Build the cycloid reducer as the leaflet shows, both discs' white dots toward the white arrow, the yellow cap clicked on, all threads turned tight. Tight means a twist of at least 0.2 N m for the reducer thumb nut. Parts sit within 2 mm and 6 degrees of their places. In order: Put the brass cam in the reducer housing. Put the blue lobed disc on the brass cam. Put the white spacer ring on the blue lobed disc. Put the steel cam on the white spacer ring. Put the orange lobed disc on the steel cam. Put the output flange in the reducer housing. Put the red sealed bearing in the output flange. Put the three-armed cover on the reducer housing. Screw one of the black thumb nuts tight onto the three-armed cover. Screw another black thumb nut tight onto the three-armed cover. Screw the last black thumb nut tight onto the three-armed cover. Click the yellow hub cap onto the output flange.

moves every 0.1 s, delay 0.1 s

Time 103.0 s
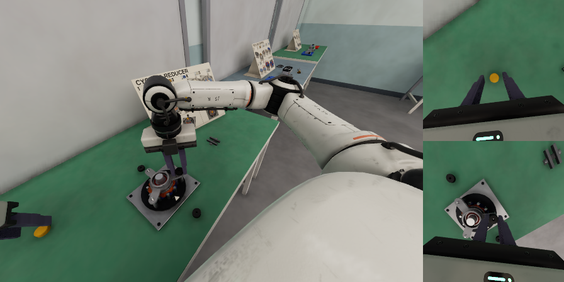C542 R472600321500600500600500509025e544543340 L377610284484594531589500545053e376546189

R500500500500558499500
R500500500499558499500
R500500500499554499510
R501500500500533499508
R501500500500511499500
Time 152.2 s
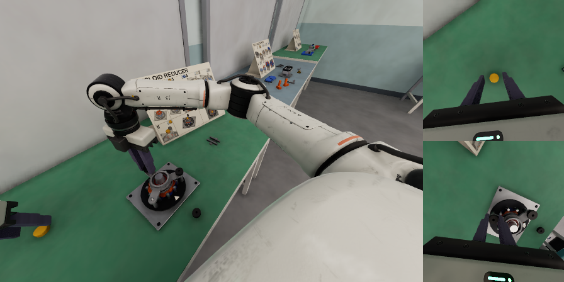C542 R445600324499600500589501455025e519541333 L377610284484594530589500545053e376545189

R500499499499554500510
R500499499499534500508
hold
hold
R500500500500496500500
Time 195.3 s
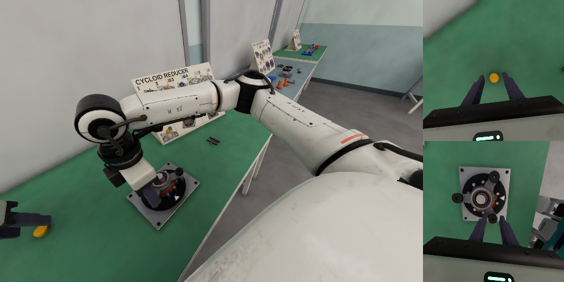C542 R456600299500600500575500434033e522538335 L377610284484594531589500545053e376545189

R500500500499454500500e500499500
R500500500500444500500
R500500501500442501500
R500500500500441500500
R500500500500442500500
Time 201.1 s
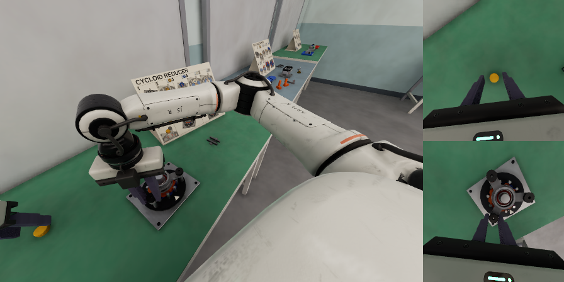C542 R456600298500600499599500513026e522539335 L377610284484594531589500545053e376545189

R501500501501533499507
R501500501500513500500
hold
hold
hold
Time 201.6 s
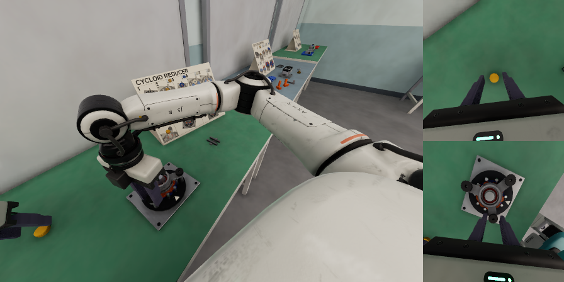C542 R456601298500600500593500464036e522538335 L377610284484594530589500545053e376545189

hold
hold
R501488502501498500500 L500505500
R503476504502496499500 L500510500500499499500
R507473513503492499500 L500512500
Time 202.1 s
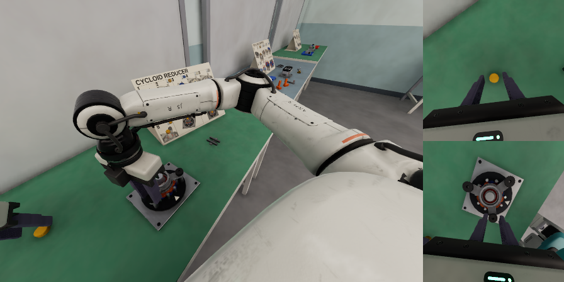C542 R456597299500600501594500465033e522537335 L378612284484594530589500546053e376546189

R513476522503489499505 L500512500
R519478533504486499500 L500509501
R523481541506483498509e529483506 L500507500500500500466
R525485545506482499500e535486506
R526488547506482499514
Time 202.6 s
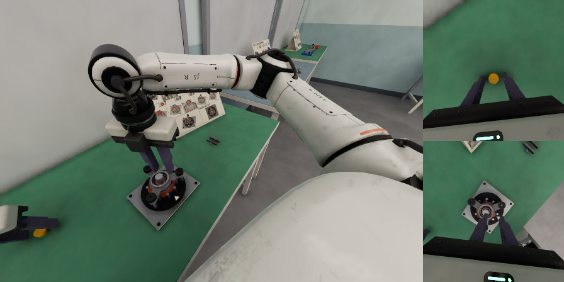C542 R466584315501600509600500490041e532529337 L377617284485594530589500546053e376548189

R527492548506482500500
R526494548507482500503
R526496548507482501500
R525499548506481501500
R525502547506481501500
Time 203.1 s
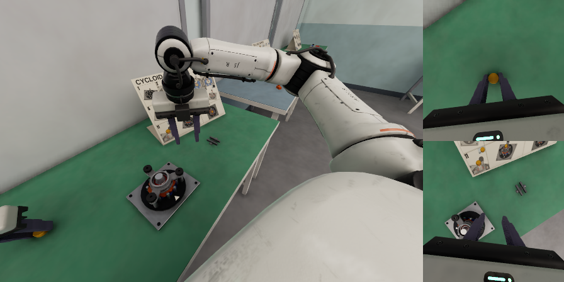C542 R480581342495598520597500524050e554529339 L377616284485594530589500546030e376548189

R524504546506482502500
R522507540506485502500
R518510534505488502500
R512514523503492501500
R507515514501496501500
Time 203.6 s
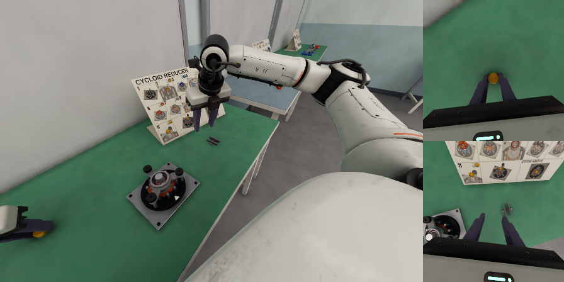C542 R492584364485595526586500551050e574534336 L377616284485594530589500546030e376548189

R503510506501498500500
hold
hold
hold
L501490501
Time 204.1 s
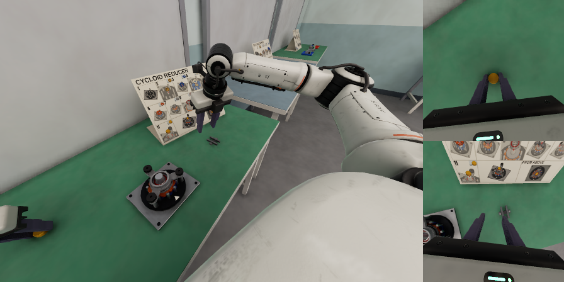C542 R493588366484595527585499553050e577536335 L377616284485594530589500546030e376548189

L503479501500501500500
R500500500 L508470503499503500500
L516466507499505500500
Re501500500 L527466511500506500500e499486516
L536467514500506500500e500485521
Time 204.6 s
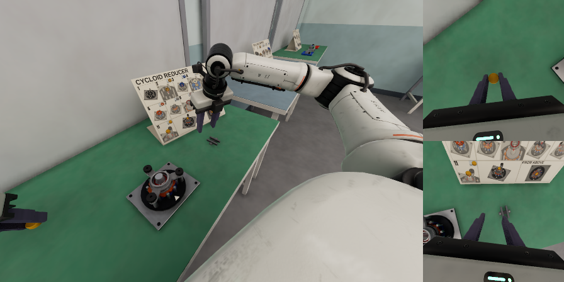C542 R493588366484595527585499553050e577536335 L383603286486594531591500541030e376544191

L542471516500506500500
L545476518500507500500
L547481519500507499500
L548484519500507499500
L549487519500507500500
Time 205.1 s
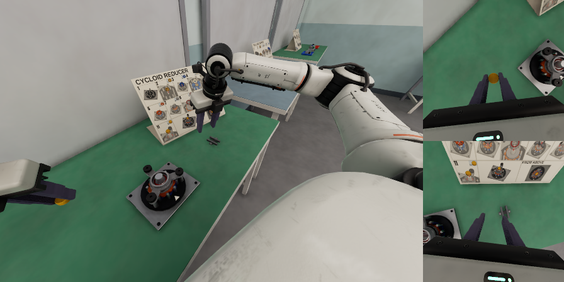C542 R493588366484595527585499553050e577536335 L407589295490594532595500530030e377538206

L550490520500507500500
L550492520500506499500e517491540
L550494520500506499500e519490538
L550497520500507500500
L550500519501507500500
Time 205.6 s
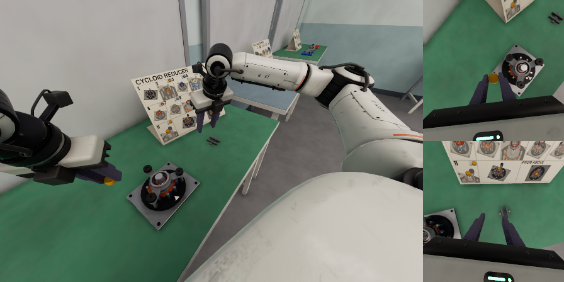C542 R493588366484595527585499553050e577536336 L434584306494594533598500518030e386533228

L546503518501506499500
L540507516500506499500
L531511512500504500500
L522513508501502500500
L512513504
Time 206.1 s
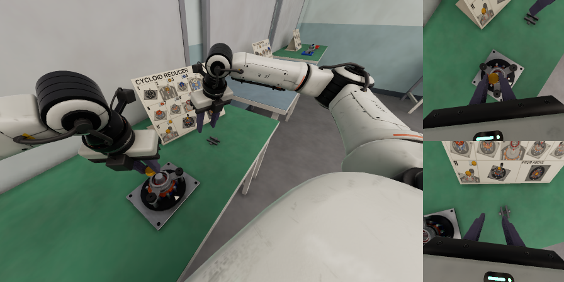C542 R493588366484595527585499553050e577536335 L456588314497594533600500508030e398533245

L504511501
L500507500
L500504500
L500502500
hold
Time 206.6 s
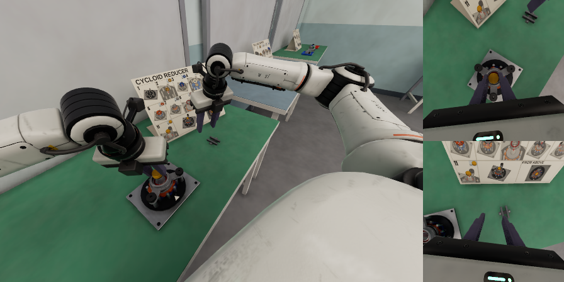C542 R493588366484595527585499553050e577536335 L458592315498594534600500508030e400535247

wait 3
L500501500
L500503500
L500505500
L500506500
L500506500
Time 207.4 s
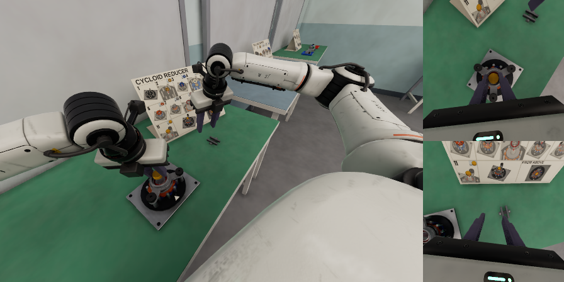C542 R493588366484595527585499553050e577536335 L458594315498594534600500508030e400536247

L500505500
L500505500
L500505500
L500505500
L500507500
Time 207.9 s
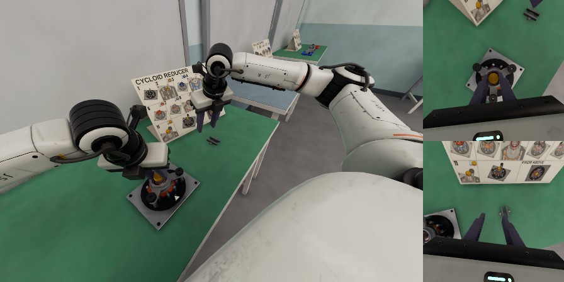C542 R493588366484595527585499553050e577536336 L458596315498594534600500508030e400538247

L500508500
L500509500
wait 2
L500507500
L500506500
L500504500
L500501500
hold
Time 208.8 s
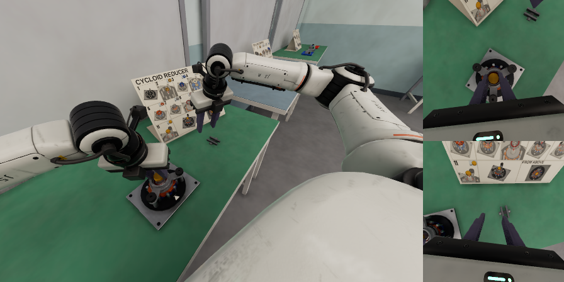C542 R493588366484595527585499553050e577536336 L458596315498594534600500508030e400538247

L500500500
hold
hold
L500500500500501500510
hold
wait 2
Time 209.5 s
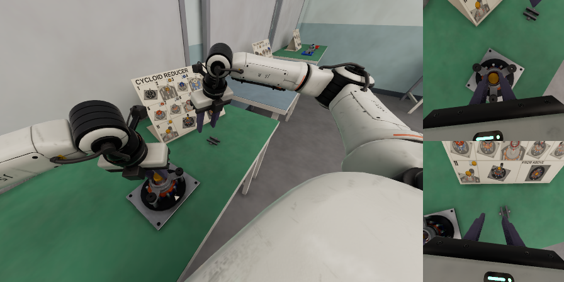C542 R493588366484595527585499553050e577536335 L458596315498594534600500507030e400538247

hold
hold
L499494500500499500500
L499483499500498500500
L494474497499497500504
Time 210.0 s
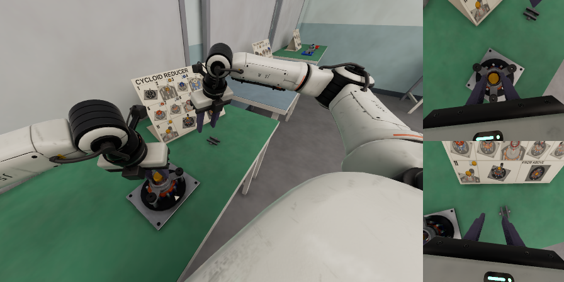C542 R493588366484595527585499553050e577536335 L457595315498594534600500507040e400537247

L486472493499495500500
L476474488499492500511
L467477483499490500500
L460481480499489500518
L456486478499489500500
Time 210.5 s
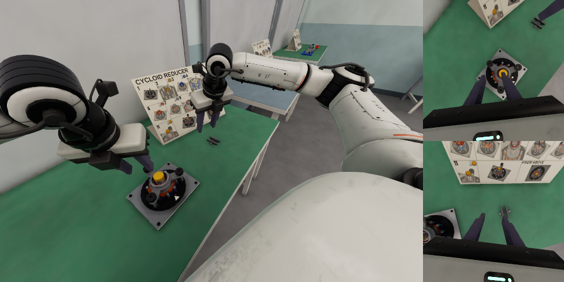C542 R493588366484595527585499553050e577536335 L448581310494594532598500519051e395530241

L455491477499490500500
L456496477498490500500
L460501479498490500500
L466505483499491500500
L474509487499494500503
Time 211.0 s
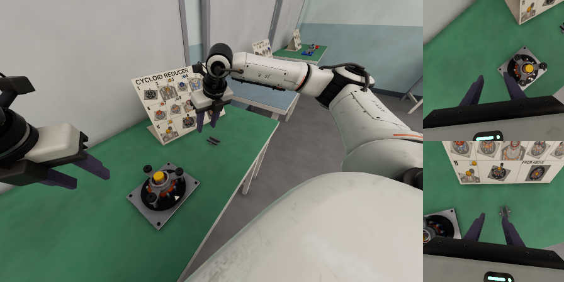C542 R493588366484595527585499553050e577536335 L424577298489595529592499538058e384530223

L484514491499497500500e494505486
L492513496e497501492
L496506499500499501500e500501499
L499501500e500500500
R500500500 Le500499500
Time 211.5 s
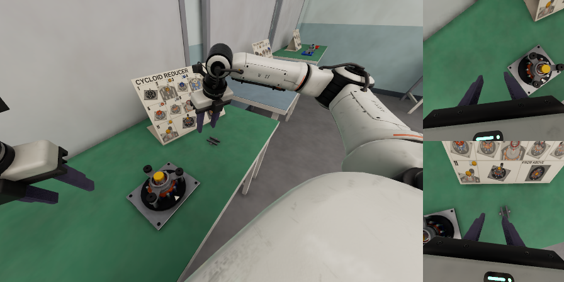C542 R493588366484595527585499553050e577536335 L416582294487595528590500544061e380532216

hold
hold
hold
hold
hold
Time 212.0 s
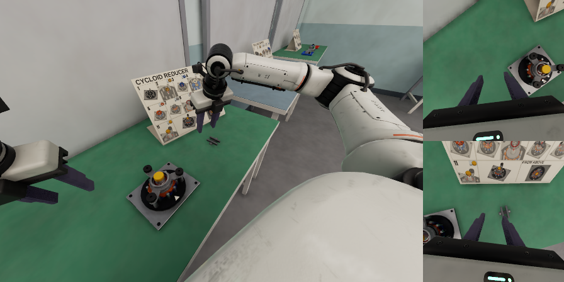C542 R493588366484595527585499553050e577536335 L416582294486595528590500544061e380532216

hold
hold
hold
hold
hold
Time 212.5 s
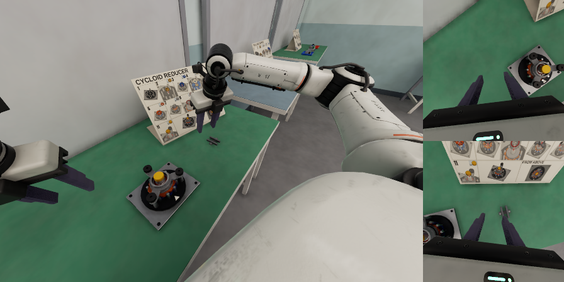C542 R493588366484595527585499553050e577536335 L416582294486595528590500544061e380532216

done
